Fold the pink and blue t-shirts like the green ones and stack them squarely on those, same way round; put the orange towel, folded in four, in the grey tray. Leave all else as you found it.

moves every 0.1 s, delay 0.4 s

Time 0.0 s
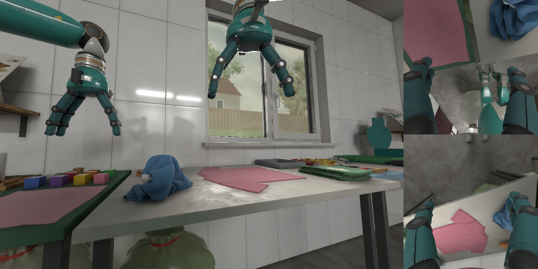C495 R525474315500600500400500500126t500425646i512574647m488574647e594431291 L431491333500600500600500500126t500575645i512426647m488426647e382446277 E500495

hold
R500498500e500503503 L500498500
R500492499e499505507 L500492500e499502502
R500485499e499503509 L500485500e499500504
R500479500501500500500e498497508 L500479500501500500500e500493503
R500474500e496492506 L500473499e501487502
R500472499e495490505 L500471499e502486502
R500473499501500500500e495487502 L500473500e503484502
R500478500e497485500 L500478500e502483500
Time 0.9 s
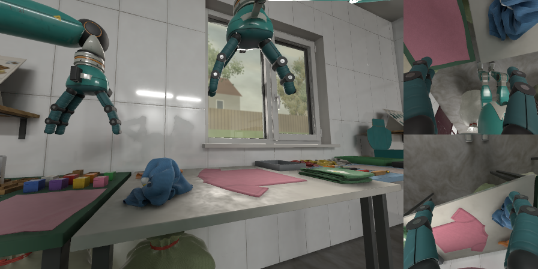C495 R525472314500600501400500500126t500425646i512574647m488574647e593438293 L431490332500600501600500500126t500575645i512426647m488426647e382452278 E500495

R500480499e498484499 L500480499501500500500e502482498
R499477499e497481497 L500476499e502479497
R499476499e497481496 L500476499e503478497
R500479499e497482495 L500479500e503479498
R500481500e498484495 L500481500e504481497
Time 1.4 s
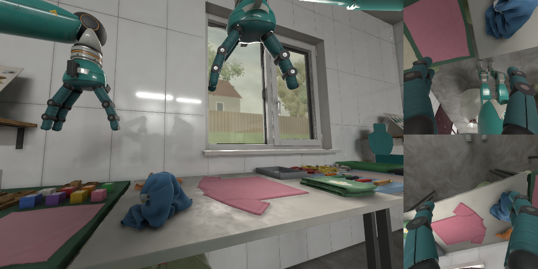C495 R525471312500600502400500500126t500425646i512574647m488574647e591442292 L431489330501600502600499500126t500575645i512426647m488426647e383454276 E500495

R500485500e498487495 L500484500e504485497
R500481500501500500500e497485493 L500481500e505482496
R500480500e496484491 L500480500e506479494
R500485501499500500500e495488491 L500486500e508483494
R500492502e494491490 L500493501499500500500e509487494
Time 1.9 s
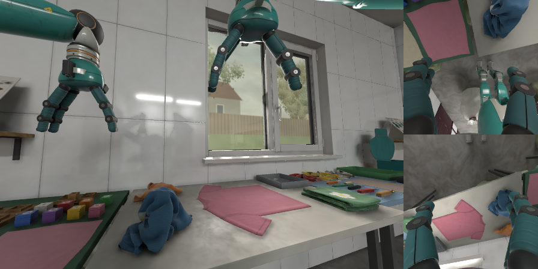C495 R525473310500600502400500500126t500425646i512574647m488574647e589446289 L431490328500600502600500500126t500575645i512426647m488426647e385457273 E500495

R500499504498500500500e495500495 L500500503498500500500e508495498
R500505504e496508502 L500507502e504503502
hold
hold
R500496498
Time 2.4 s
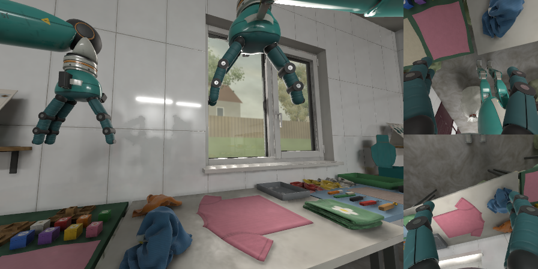C495 R525483310500600500400500500126t500425646i512574647m488574647e587456283 L431500328501600500600499500126t500575645i512426647m488426647e389464269 E500495

hold
E500523
hold
hold
hold
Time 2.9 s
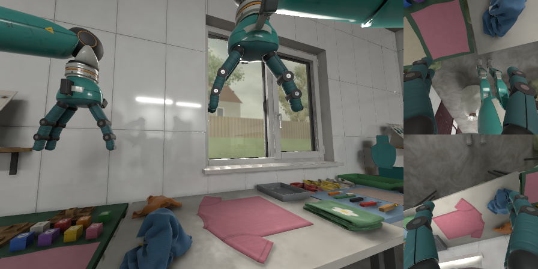C496 R525482310500600500400500500126t500425646i512574647m488574647e586457284 L431500328501600500600499500126t500575645i512426647m488426647e389464270 E500496

hold
hold
E492509
E468532
L500499500 E436564
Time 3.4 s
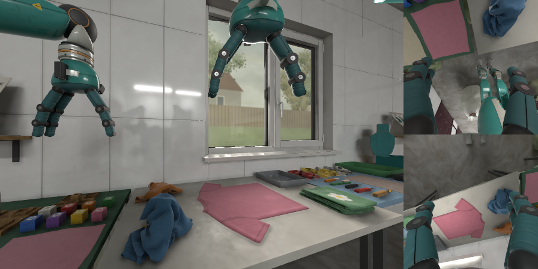C500 R525481310500600500400500500126t500425646i512574647m488574647e586455283 L431498327501600500600499500126t500575645i512426647m488426647e389463269 E500500

E407594
E393608
E398602
E423577
hold
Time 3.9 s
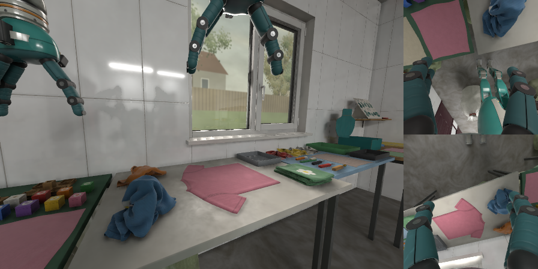C513 R507476312500600500402500478126t500425646i512574647m488574647e572450299 L412493309501600500598499522126t500575645i512426647m488426647e383458243 E487513

hold
hold
hold
hold
hold
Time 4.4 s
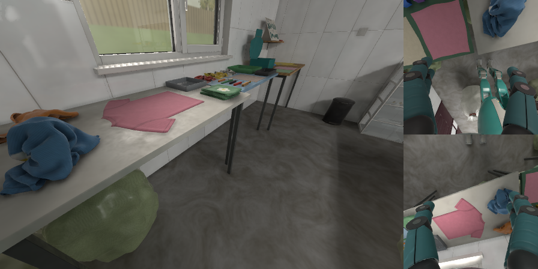C535 R475467309500600500417500444126t500425646i512574647m488574647e541442321 L388485270500600500582499557126t500575645i512426647m488426647e386449199 E465535

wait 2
B502498501
B504495502
B505491503
B507489504
B509486505
B512483506
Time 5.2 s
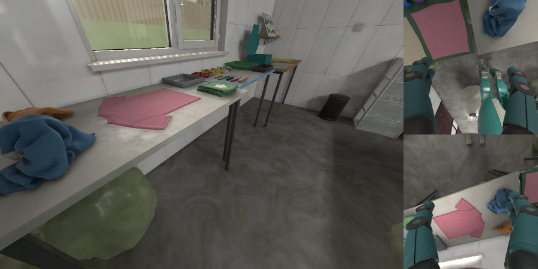C535 R475467309500600500418500443126t500425646i512574647m488574647e540442321 L388484270501600501582499557126t500575645i512426647m488426647e386449198 E465535

B513481506
B515479507
B516477508
B518474510
B519472510
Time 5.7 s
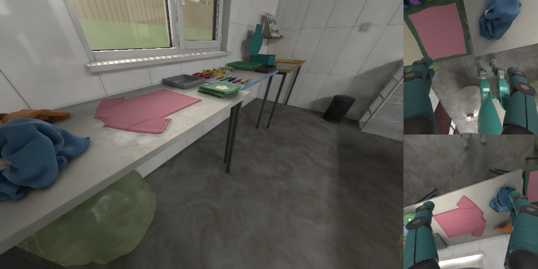C535 R475467309500600500418500443126t500425646i512574647m488574647e540442320 L388484270500600500582499557126t500575645i512426647m488426647e386449197 E465535

B521469511
B522468511
B523466512
B524465513
B525464513
